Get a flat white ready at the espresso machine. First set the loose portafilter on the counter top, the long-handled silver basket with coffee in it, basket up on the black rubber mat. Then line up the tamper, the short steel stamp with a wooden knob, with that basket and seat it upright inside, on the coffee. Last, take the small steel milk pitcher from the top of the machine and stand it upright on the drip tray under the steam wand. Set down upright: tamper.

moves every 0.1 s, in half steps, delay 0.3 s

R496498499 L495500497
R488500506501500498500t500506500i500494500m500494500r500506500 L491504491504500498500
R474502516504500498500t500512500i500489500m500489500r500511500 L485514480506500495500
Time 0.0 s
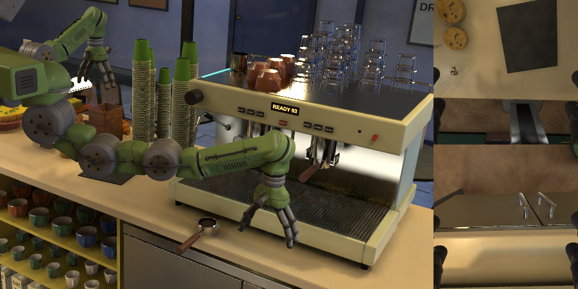C520 R548679573500600500415500552126t518426647i518574647m482574647r482426647e473632582 L390631772500600500585500448126t518574647i518426647m482426647r482574647e351595711

R458506529506500495500t500511500i500489500m500489500r500511500 L475526465510500493500
R443508538509500494500t500509499i500490499m500490499r500510499 L468532455514500490500
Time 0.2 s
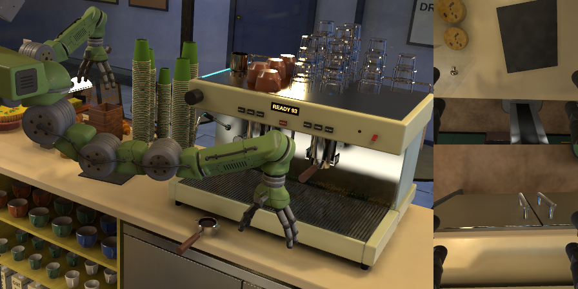C520 R548679573500600500415500552126t518426647i518573647m482573647r482427647e473632582 L390631772500600500585500448126t518574647i518426647m482426647r482574647e351595711

R437512544511500495500t500506500i500489500m500489500r500511500 L464536450517500490500
R435512547511500495500t500505500i500489500m500489500r500511500e441538517 L462540446518500488500
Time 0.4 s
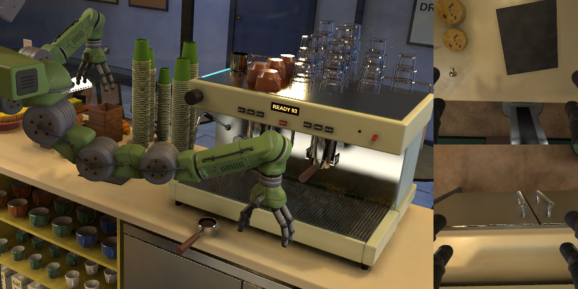C520 R546679575501600502415500552114t518435647i518565647m482565647r482435647e471635583 L389633770502600503585500448126t518574647i518426647m482426647r482574647e350598708

R435514550509500494500t500505500i500488500m500488500r500512500e433526519 L462542443518500488500
R433514553508500496500t500507500i500489500m500489500r500511500e432524520 L459544444520498489500e479554463
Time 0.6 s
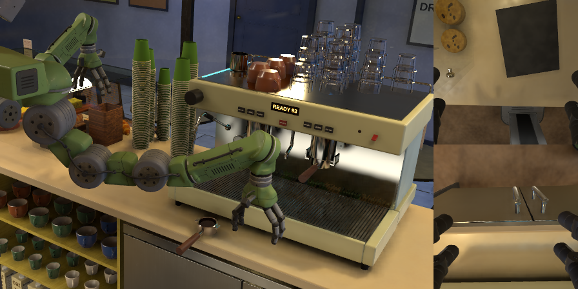C520 R540681580504600505415501553102t518441647i518559647m482559647r482441647e466641584 L386636766506599510585500448126t518574647i518426647m482426647r482574647e347607703

R429514555510500497500t500508500i500489500m500489500r500511500 L450546445520496489500
R426516560510500497500t500508500i500490500m500490500r500510500e426526521 L441546446521494488500
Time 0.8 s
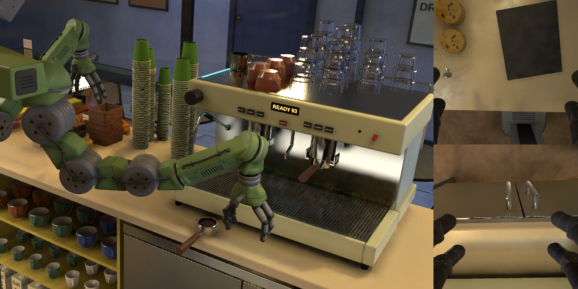C520 R535682583505600507415501553095t518443647i518553647m482553647r482446647e460646586 L383639762509598515585500448126t518574647i518426647m482426647r482574647e342617696

R421518564508500499500t500509500i500495500m500495500r500505500 L424546451518490488500
R413516568507500497500t500509500i500496500m500496500r500504500 L412542462517486490500
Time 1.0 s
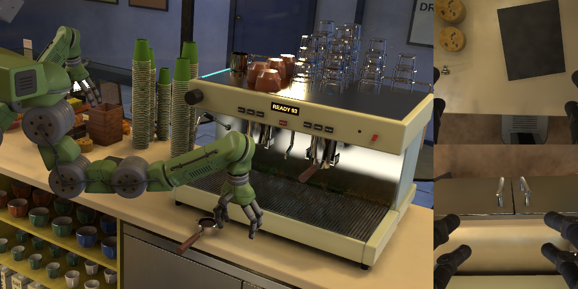C520 R529683589508599510415501553084t518447647i518546647m482546647r482454647e452649588 L380644756513597522585500448126t518574647i518426647m482426647r482574647e338626688

R410520571506498499500t500509500 L401538477512482494500
R412518572506498499500t500504499i500489498m500489498r500511498 L397528490508478496500
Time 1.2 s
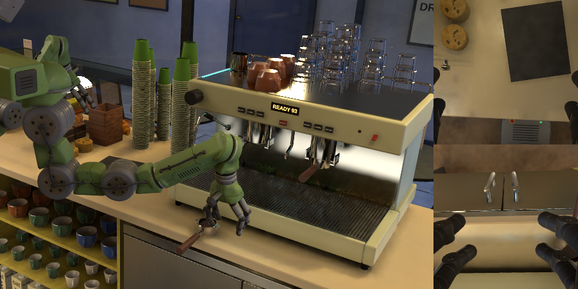C520 R520685596510599514415501553070t518453647i518539647m482539647r482461647e444652590 L372649749518593532587500450126t518574647i518426647m482426647r482574647e332638681

R420518568t500501500i500499500m500499500r500501500 L404522501504478498500
R428516560t500501500 L417518503503480500500
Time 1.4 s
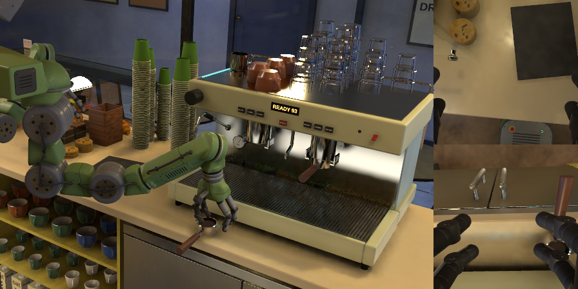C520 R511687604511598516415501553062t518459647i518538647m482538647r482462647e435656593 L363653746519590539589500455126t518574647i518426647m482426647r482574647e327648674

R446512545e471510506 L439512503502484501500e485522497
R462508529e468502504 L457508502502488501500
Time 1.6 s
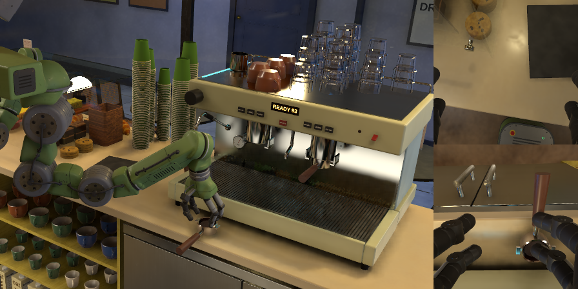C520 R504688609512598517415501552056t518463647i518535646m482535646r482465646e427660595 L355655745518589542592500460126t518574647i518426647m482426647r482574647e322654670

R480504515t500501500e480496501 L477504501
Re493496500
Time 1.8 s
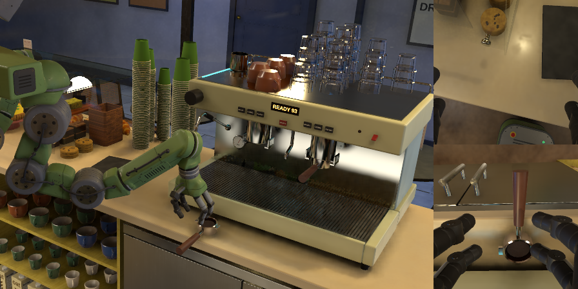C520 R496690616512598517415501552056t518462647i518534647m482534647r482466647e420663596 L346657746516588544594499467126t518574647i518426647m482426647r482574647e319656667

L497500498
R500500497
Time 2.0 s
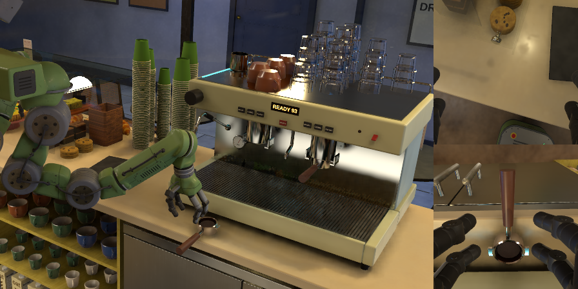C520 R492691620511598518415500552056t518463647i518536647m482536647r482464647e417663597 L341658747514588545596500472126t518574647i518426647m482426647r482574647e318659668

hold
hold
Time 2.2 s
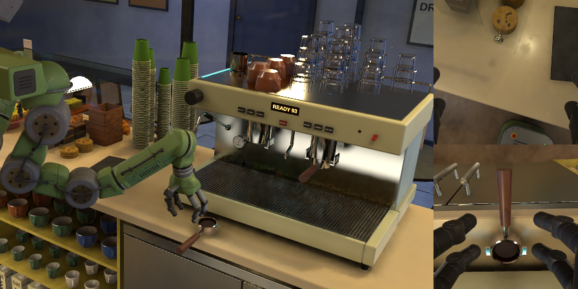C520 R491691620511598518415500552056t518464647i518536647m482536647r482464647e416663597 L341658747513588545596500472126t518574647i518426647m482426647r482574647e318659667

hold
R497498498 L497498498
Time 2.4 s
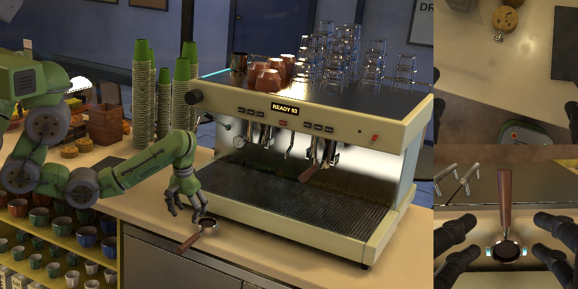C520 R491691620511598518415500552056t518464647i518536647m482536647r482464647e416663597 L341658746513588545596500472126t518574647i518426647m482426647r482574647e318659667

hold
R497498498 L497498498
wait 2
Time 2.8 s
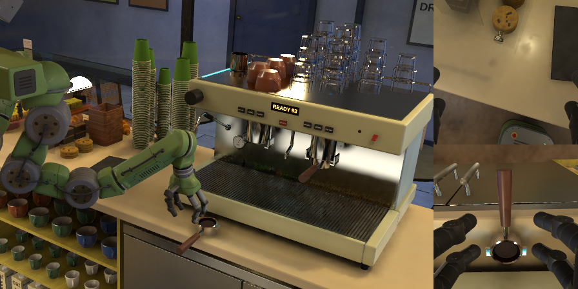C520 R491691620511598518415500552056t518464647i518536647m482536647r482464647e416663596 L340658746513588545596500472126t518574647i518426647m482426647r482574647e317659667

R502512504497500500500t500505500i500495500m500495500r500505500
R506530512496502502500
R512552521495502504500t500505500i500495500m500495500r500505500
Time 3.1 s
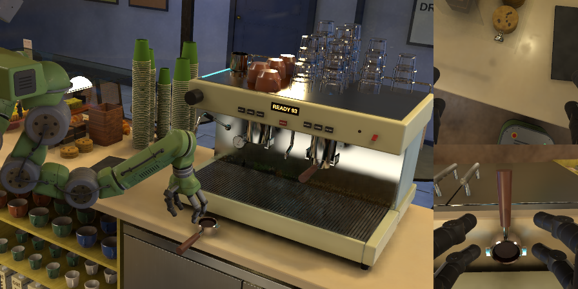C520 R491691620511598518415500552056t518464647i518536647m482536647r482464647e416663596 L340658746513588545596500472126t518574647i518426647m482426647r482574647e317659667

R517566524495500504500t500505500i500495500m500495500r500505500
R517570524493500503500i500494499m500494499r500506499
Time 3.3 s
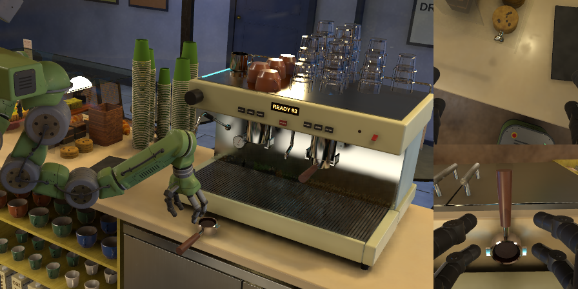C520 R491692620511598517415500552054t518465647i518535647m482535647r482465647e416663597 L340658746513588545596500472126t518574647i518426647m482426647r482574647e317659667

R514566522494500501500t500513497i500481495m500481495r500519495
R507558515497500500500t500503499i500496499m500496499r500504499
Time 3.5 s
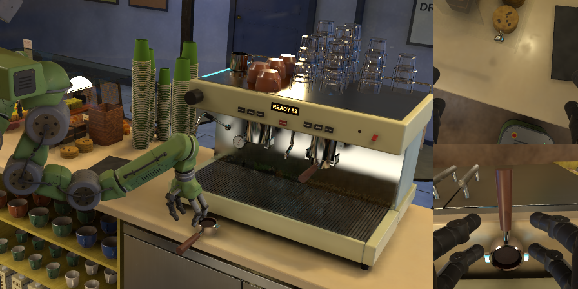C520 R493697622509598515415500553047t518469647i518532647m482532647r482468647e417666598 L340658746513588545596500472126t518574647i518426647m482426647r482574647e317659667

R503548507t500509498i500488497m500488497r500512497
R500536503500500500500t500499501i500503502m500503502r500497502
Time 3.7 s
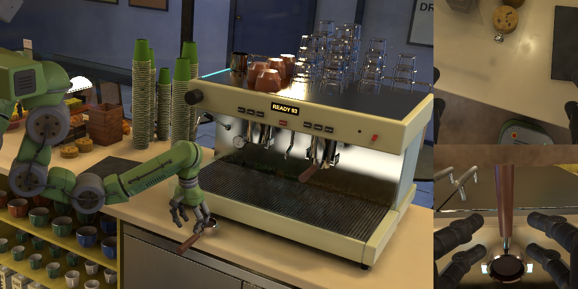C520 R495705625508599513415500553041t518472647i518528647m482528647r482472647e419669599 L340658746513588545596500472126t518574647i518426647m482426647r482574647e317659667

R500528500t500501501i500500502m500500502r500500502
R498516499t500501501i500500502m500500502r500500502
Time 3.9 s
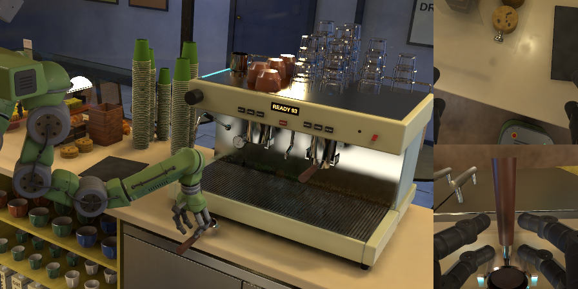C520 R496711627507599511415500553024t518478645i518519644m482519644r482481644e420672600 L341658746513588545596500472126t518574647i518426647m482426647r482574647e317659667

Rt500503501i500497501m500497501r500503501
R498500499t500503500i500496500m500496500r500504500
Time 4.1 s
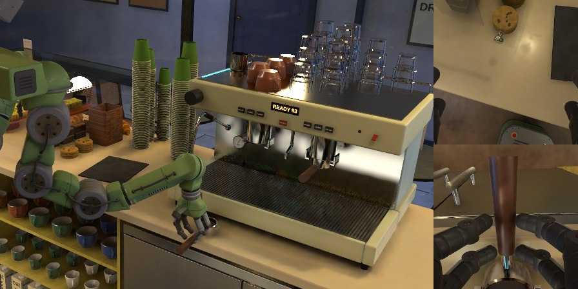C520 R496716627507599511415500553021t518480645i518517644m482517644r482483644e420674600 L340658746513588545596500472126t518574647i518426647m482426647r482574647e317659667

Rt500501500i500501500m500495500r500505500
Rt500506498i500490497m500491497r500509497
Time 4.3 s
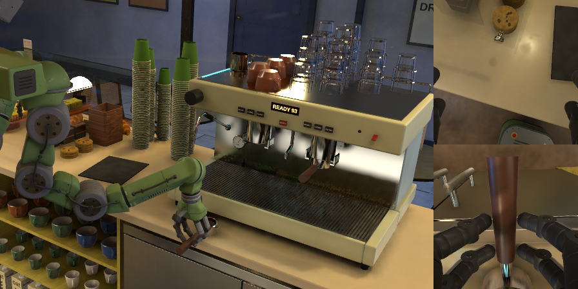C520 R496718627507599511415500553024t518480646i518519646m482519646r482481646e420674600 L340658746513588545596500472126t518574647i518426647m482426647r482574647e317659667

Rt500517493i500474488m500476488r500524488
Rt500526487i500462478m500463478r500537478
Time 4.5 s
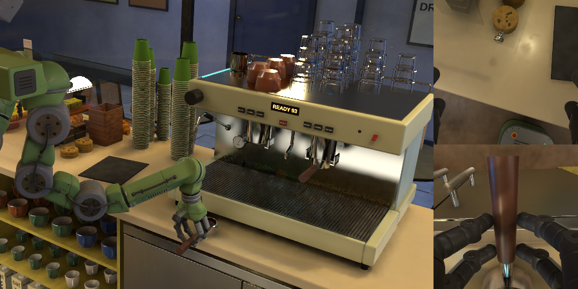C520 R496718627507599511415500553021t518481646i518519647m482517647r482483647e420674600 L340658746513588545596500472126t518574647i518426647m482426647r482574647e317659667

Rt500527485i500461476m500462476r500538476
Rt500527486i500462477m500463477
hold
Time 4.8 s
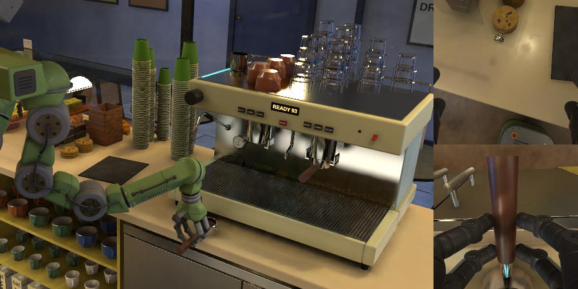C520 R496718627507599511415500553018t518482646i518517646m482516646r482484646e420675600 L340658746513588545596500472126t518574647i518426647m482426647r482574647e317659667

Rt500526487r500537477
hold
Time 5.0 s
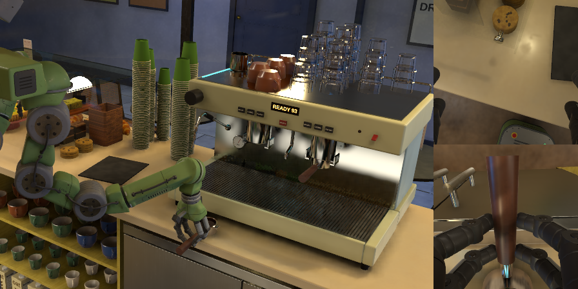C520 R496718627507599511415500553017t518483645i518516646m482515646r482485646e420675600 L340658746513588545596500472126t518574647i518426647m482426647r482574647e317659667

R498494499
R498480499
R498460499
R498430499
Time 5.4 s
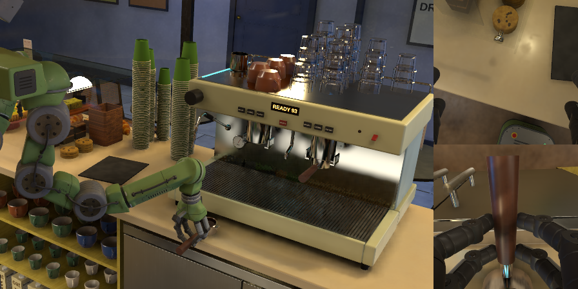C520 R496718627507599511415500553017t518484645i518516646m482515646r482485646e420675600 L340658746513588545596500472126t518574647i518426647m482426647r482574647e317659667

R494406501
R485392511
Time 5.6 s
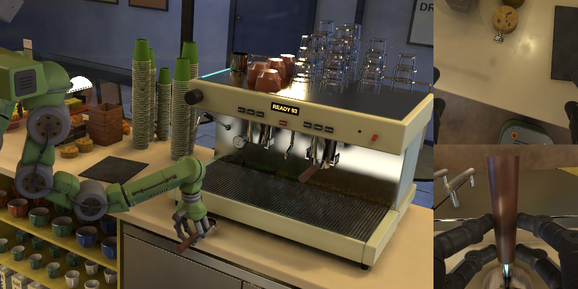C520 R496716627507599511415500553017t518484645i518516646m482515646r482485646e420674600 L341658746513588545596500472126t518574647i518426647m482426647r482574647e317659667

R471392524501498498500
R450410543
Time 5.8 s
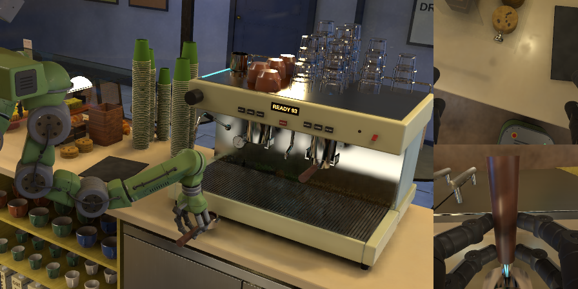C520 R496709627507599511415500553017t518484645i518516646m482515646r482485646e421672600 L341658746513588545596500472126t518574647i518426647m482426647r482574647e317659667

R432434562501496498500
R421462574
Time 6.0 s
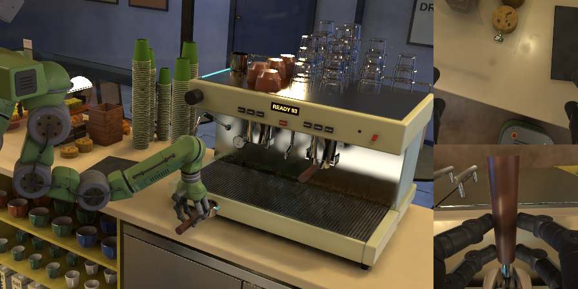C520 R495698629507599511415500553017t518484645i518516646m482515646r482485646e422666601 L341658746513588545596500472126t518574647i518426647m482426647r482574647e317659667

R416480578502496501500
R415492579502496501500
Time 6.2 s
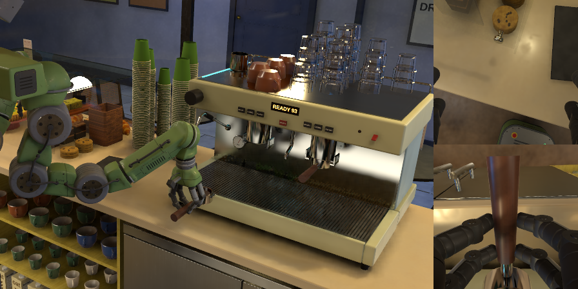C520 R489690634507599511415501552017t518484645i518516646m482515646r482485646e420661602 L341658746513588545596500472126t518574647i518426647m482426647r482574647e317659667

R415494579502496501500
R416496578503496500500
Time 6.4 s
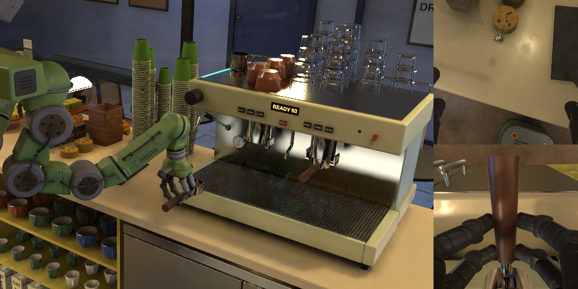C520 R481687641508599510414501551017t518484645i518516646m482515646r482485646e416660603 L340658746513588545596500472126t518574647i518426647m482426647r482574647e317659667

R416498578503494500500
R418500581
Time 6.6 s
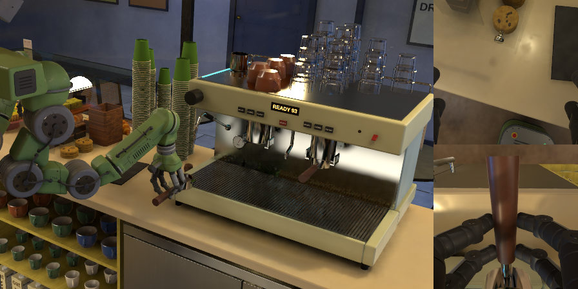C520 R475687648507599510413501550017t518484645i518516646m482515646r482485646e412660604 L340658746513588545596500472126t518574647i518426647m482426647r482574647e317659667

R419500583502496501500
R424502583503496502500
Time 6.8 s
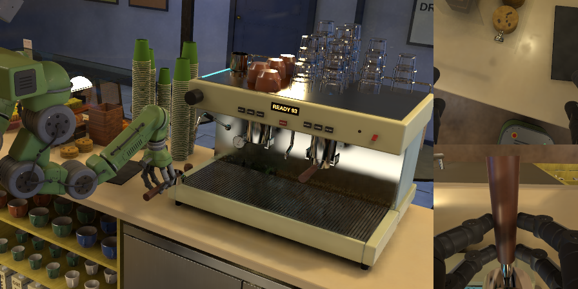C520 R464687658507599510413501548017t518484645i518516646m482515646r482485646e409661605 L340658746513588545596500472126t518574647i518426647m482426647r482574647e317659667

R425506584503494502500e493504537
R430508588e493498541
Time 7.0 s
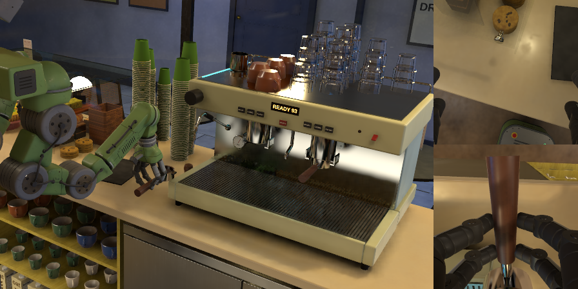C520 R456688667507599510412502547017t518484645i518516646m482515646r482485646e408662607 L340658746513588545596500472126t518574647i518426647m482426647r482574647e317659667

R431508591503496500500e494494547
R434512590503496500500e493492551
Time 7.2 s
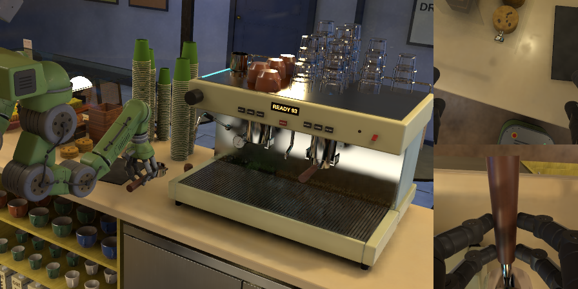C520 R449689673506599510411501546017t518484645i518516646m482515646r482485646e407663611 L340658746513588545596500472126t518574647i518426647m482426647r482574647e317659667

R437514593503496500500e494492557
R441516593503496500500e492494563
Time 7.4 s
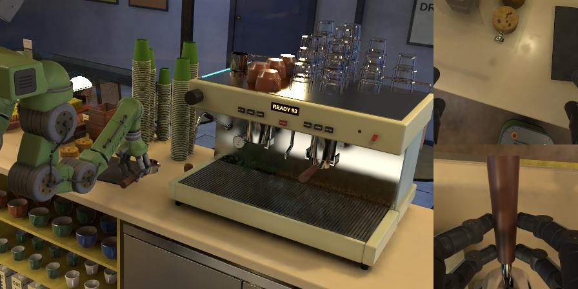C520 R441690685506599510410501545017t518484645i518516646m482515646r482485646e407662615 L340658747513588545596500472126t518574647i518426647m482426647r482574647e317658667

R445518596502496501500
R449520596502496501500
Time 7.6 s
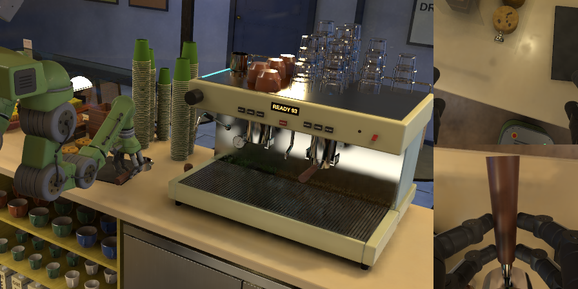C520 R434692695506599509410501543017t518484645i518516646m482515646r482485646e406661621 L340658747513588545596500472126t518574647i518426647m482426647r482574647e317658667

R452522596504496501500
R452522596504496501500
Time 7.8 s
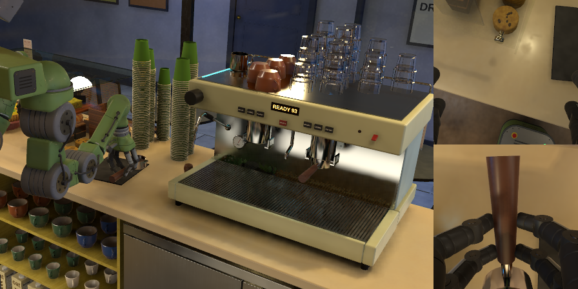C520 R428695705506599509409501542017t518484645i518516646m482515646r482485646e405660627 L340658747513588545596500472126t518574647i518426647m482426647r482574647e317659667

R452522596503496500500
R452522599503496500500
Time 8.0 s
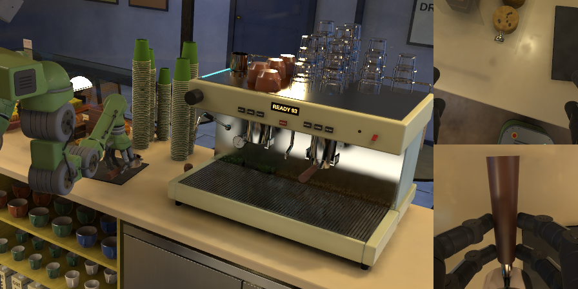C520 R422698715505600508409501541017t518484645i518516646m482515646r482485646e405659636 L340658747513588545596500472126t518574647i518426647m482426647r482574647e317659667

R453522597504496501500
R458518588504496501500
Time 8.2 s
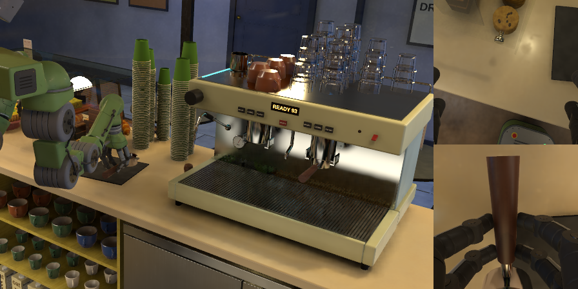C520 R417701725504600508408501539017t518484645i518516646m482515646r482485646e404659644 L340658747513588545596500472126t518574647i518426647m482426647r482574647e317659667

R464514575504496501500
R473508555
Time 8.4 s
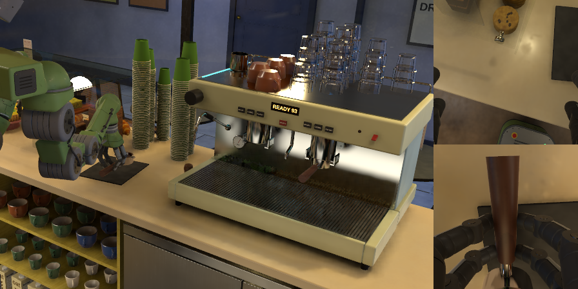C520 R413703733505600507408502538017t518484645i518516646m482515646r482485646e402656653 L340658747513588545596500472126t518574647i518426647m482426647r482574647e317659667

R485504536504498501500
R494498518
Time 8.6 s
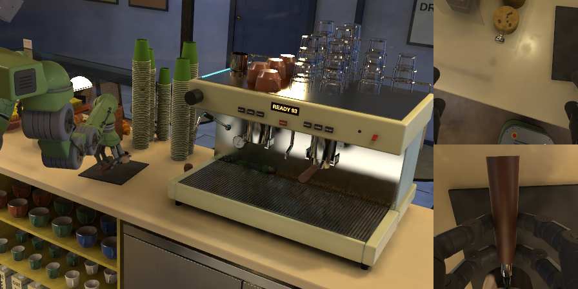C520 R407707744504600507407501537017t518484645i518516646m482515646r482485646e400651661 L340658747513588545596500472126t518574647i518426647m482426647r482574647e317659667

R501494506
hold
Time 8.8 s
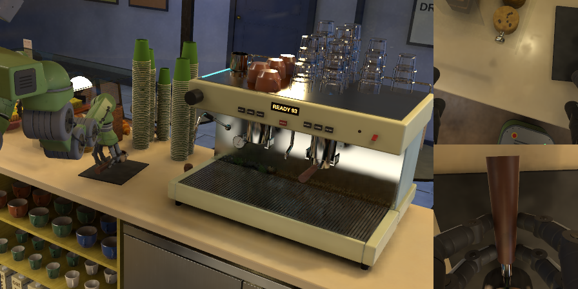C520 R405708750504600507407501536017t518484645i518516646m482515646r482485646e399646667 L340658747513588545596500472126t518574647i518426647m482426647r482574647e317659667

hold
hold
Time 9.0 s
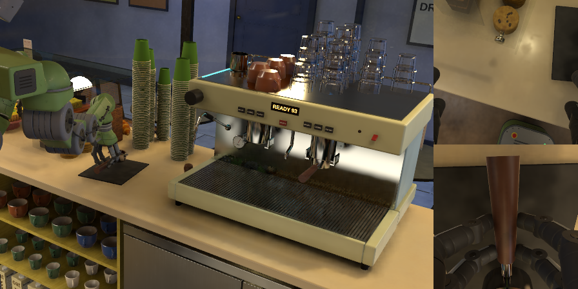C520 R404708752504600507407501536017t518484645i518516646m482515646r482485646e398643669 L340658747513588545596500472126t518574647i518426647m482426647r482574647e317659667

hold
R503494495504500498500
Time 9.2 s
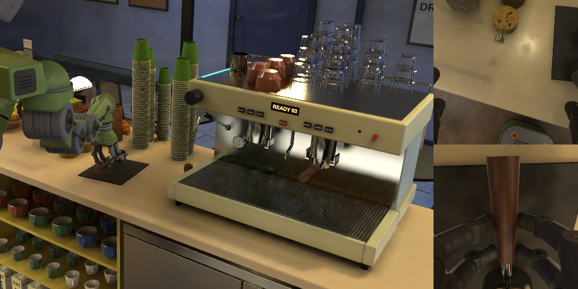C520 R404708752503600508407501536017t518484645i518516646m482515646r482485646e398643669 L340658747513588545596500472126t518574647i518426647m482426647r482574647e317659667

R503492495
hold
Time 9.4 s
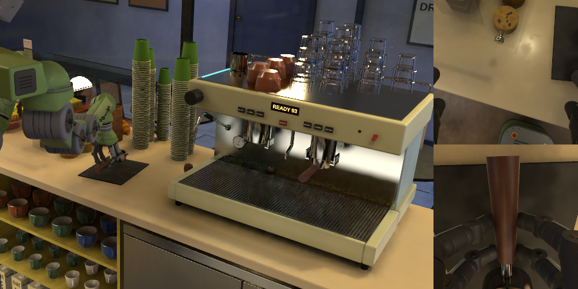C520 R404708752503600508407500536017t518484645i518516646m482515646r482485646e399643669 L340658747513588545596500472126t518574647i518426647m482426647r482574647e317659667

hold
hold
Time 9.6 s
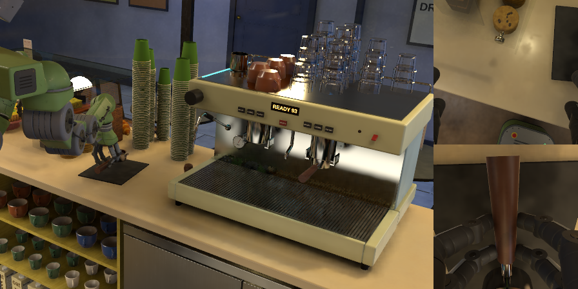C520 R405709752504600508407501536017t518484645i518516646m482515646r482485646e398644669 L340658747513588545596500472126t518574647i518426647m482426647r482574647e317659667

R499508494502500501500
R497520493
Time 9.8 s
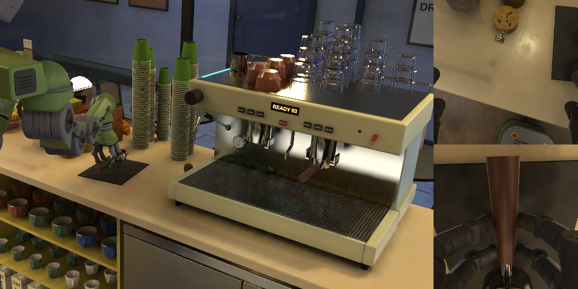C520 R405708752504600509407501536017t518484645i518516646m482515646r482485646e399644668 L340658747513588545596500472126t518574647i518426647m482426647r482574647e317659667

R499524492
R499518494
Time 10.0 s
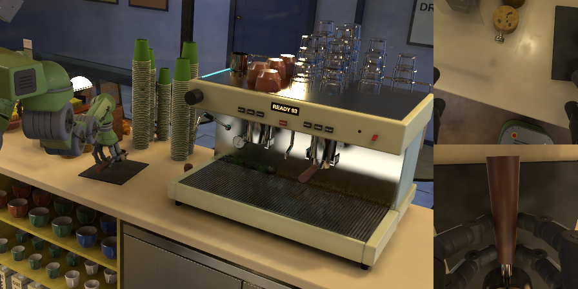C520 R405708752504600509407501536017t518484645i518516646m482515646r482485646e399644668 L340658747513588545596500472126t518574647i518426647m482426647r482574647e317659667

R501516496
R500516497502500501500t500520491i500470485m500470484r500529485
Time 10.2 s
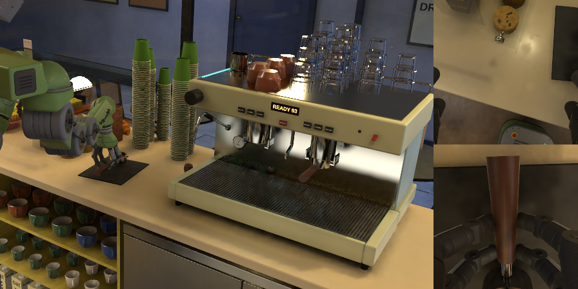C520 R404712751503600508407500536017t518484645i518516646m482515646r482485646e399645668 L340658747513588545596500472126t518574647i518426647m482426647r482574647e317659667

Rt500507498i500489496m500489496r500511496
R501500496t500499500i500500501m500501500r500499500
